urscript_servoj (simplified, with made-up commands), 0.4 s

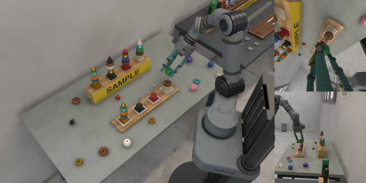R joints 98 -43 13 121 25 61 -41, 338 -308 1027, 44 28 -85, -72 -46 -52, 54. Torso joints 767. Base. Camera 276 707 2027, 14 -63 -76, -98 -22 0
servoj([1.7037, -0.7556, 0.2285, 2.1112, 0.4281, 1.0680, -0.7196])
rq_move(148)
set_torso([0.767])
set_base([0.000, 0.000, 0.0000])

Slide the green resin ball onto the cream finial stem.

servoj([1.6537, -0.6856, 0.2341, 2.1540, 0.4569, 1.0354, -0.7641])
rq_move(153)
set_base([0.000, 0.000, -0.0001])
